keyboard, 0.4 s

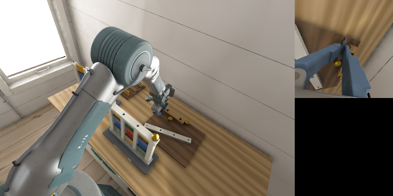R 161 697 547, 21 93 29, 54 -36 76, 10. Base. Camera 1500, 8 73 68, 99 -11 0

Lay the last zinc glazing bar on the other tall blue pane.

> a62 r49 w13 q29 l1 x2
